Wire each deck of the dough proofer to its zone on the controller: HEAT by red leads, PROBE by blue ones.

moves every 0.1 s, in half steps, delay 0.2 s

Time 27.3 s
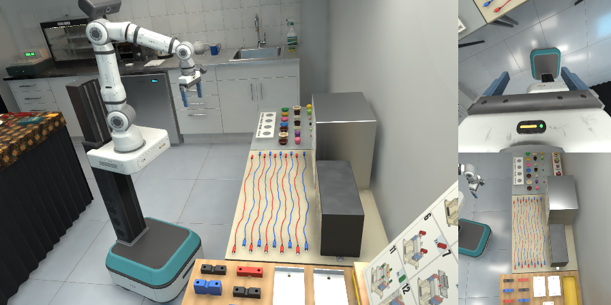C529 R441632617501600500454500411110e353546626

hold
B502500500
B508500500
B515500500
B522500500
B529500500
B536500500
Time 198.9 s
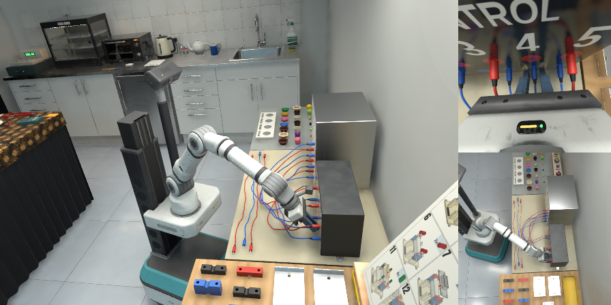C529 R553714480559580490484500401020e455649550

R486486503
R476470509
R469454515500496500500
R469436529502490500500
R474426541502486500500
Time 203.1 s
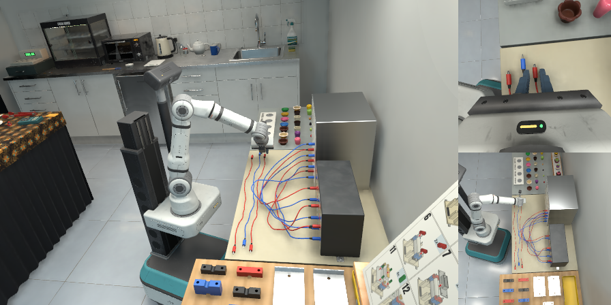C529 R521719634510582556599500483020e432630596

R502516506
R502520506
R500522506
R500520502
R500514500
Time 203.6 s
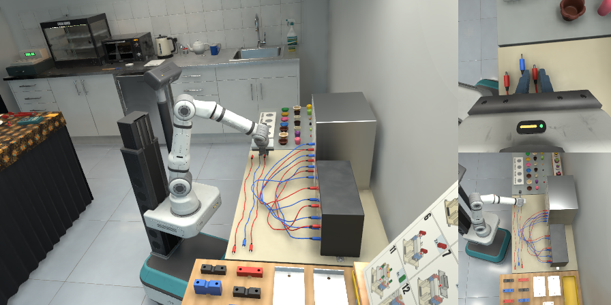C529 R521722636509582556599500484020e433630596

R500510500
hold
R500504500
hold
hold
R500504500500500502480
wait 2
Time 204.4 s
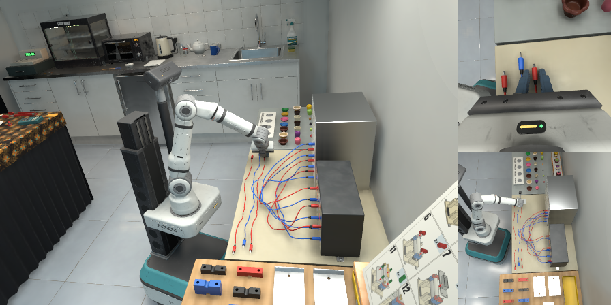C529 R521725636510582557599499484020e435630596

hold
hold
hold
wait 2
R496496502
R498486500
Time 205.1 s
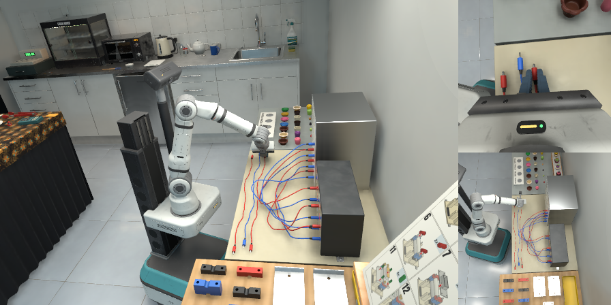C529 R521725636510582557599500484010e435630596

R502466496500504500500
R506448490500510500500
R511430482500520500500
R517420477500528500500
R521420471500534500500
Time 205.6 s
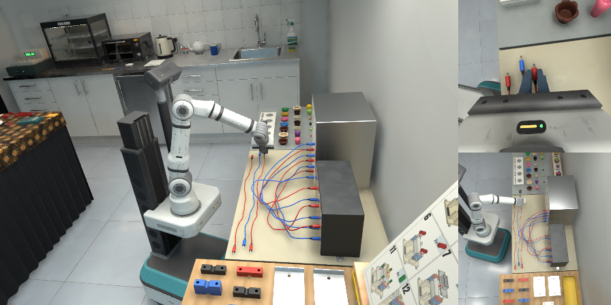C529 R522717634512582556598500479010e432630596

R525426465500536500500
R530438459500538500500
R532450453500538500500
R532460451498538500500
R534464449498538498500
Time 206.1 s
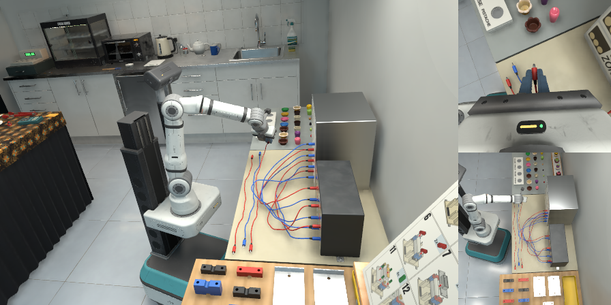C529 R528698625529582550586501449010e421628595

R534466451500538498500
R534466449500538500500
R532468447500538500500
R534468449498538500500
R534466449498538500500
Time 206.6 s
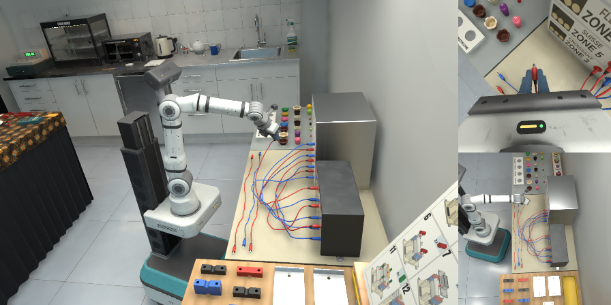C529 R537688612544582536563500422010e419628594

R534466449500538500500
R532466447500538500500
R532466447500538500500
R532466449498538500500
R532468449498538500500
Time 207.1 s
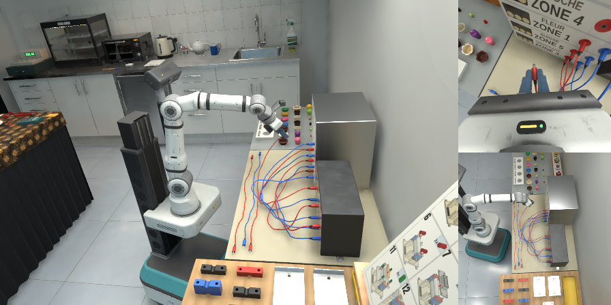C529 R546679598554582519533500405010e421628594

R532470449500538500500
R532474447500538500500
R532484451500536500500
R532496459498530498500
R529504469498522498500
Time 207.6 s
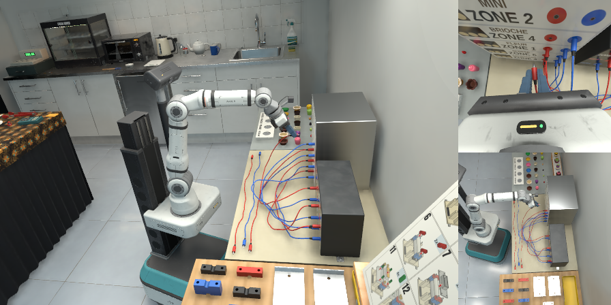C529 R554671584557582499498500400010e427629593

R527508481500514500500
R520506491
R512504496
R504500498
hold
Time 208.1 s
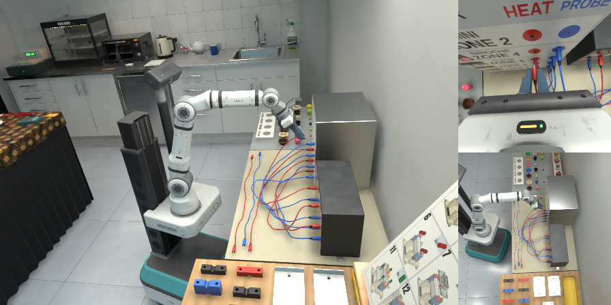C529 R561672578556582491484500401010e435630592

hold
hold
R506500498
R512500496
R520502495
R524500493500502498500
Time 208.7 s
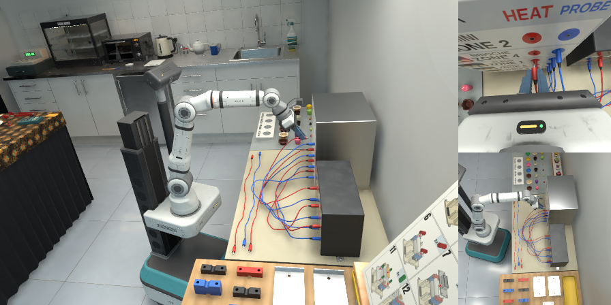C529 R562672578557582491484500401010e436631592

R524500493
R520500495
R518500497
R516500499
R520500497
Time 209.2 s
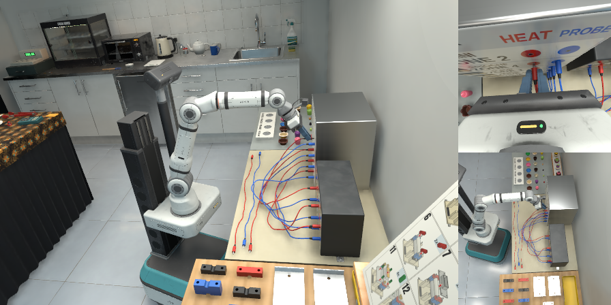C529 R568673576557582491483500401010e442632591

R522502497
R524504497
R522504497
hold
hold
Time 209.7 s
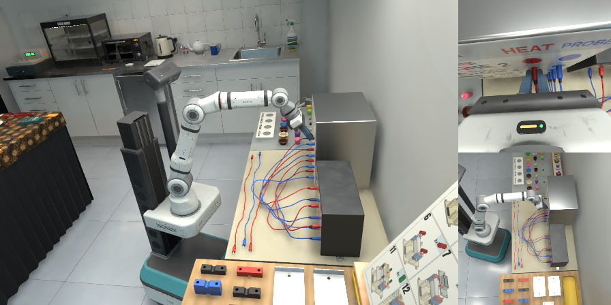C529 R570673576556582491483500401010e445634591

R520504497
R522504497
R524504495
R526504495
R526504495498500494500
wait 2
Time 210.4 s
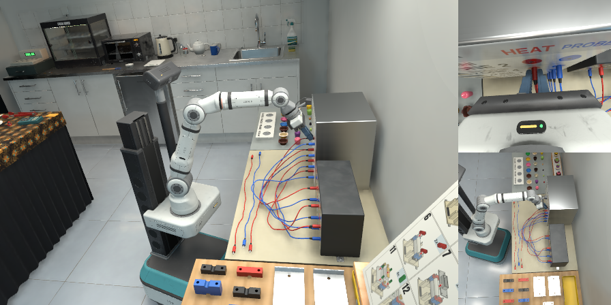C529 R570673576555583491483500401011e447634591

R512502498
R500500500
R496500500
hold
hold
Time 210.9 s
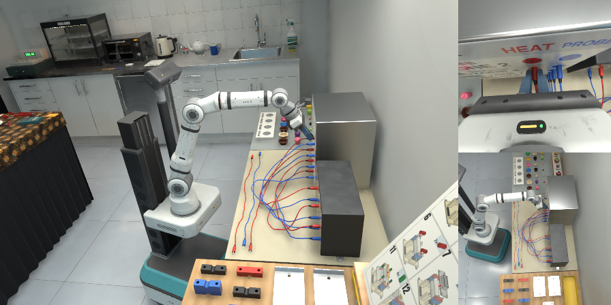C529 R570673576557582490483500401010e445633591

R498498500500500500510
hold
hold
hold
R498500500
hold
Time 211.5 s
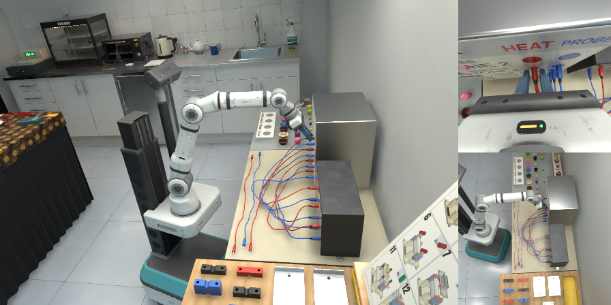C529 R569673576558581490483500401020e444633591

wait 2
R494494502
R486488501
R474478497500502500500
R462472488500506502500
R451470470500514500500
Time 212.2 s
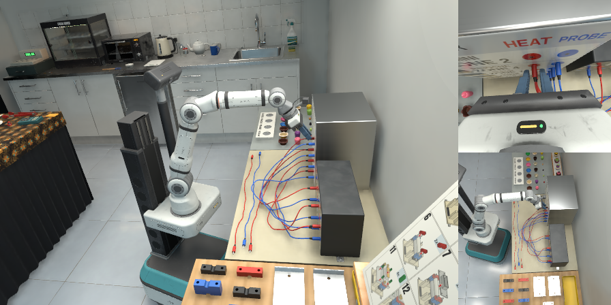C529 R567671576557581490483500401020e442632591

R446476450500522500500
R443490428500530500500
R441504416500534502500
R442520410500536502500
R442534412500538500500
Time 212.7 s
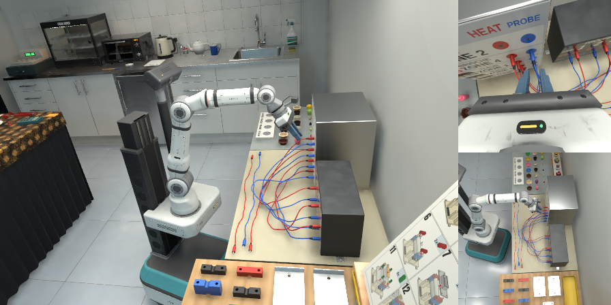C529 R554666564554581480465500406020e432630591

R443544414500538500500
R443548414498536500500
R443550414498536502500
R443550416500536502500
R445550418500536500500
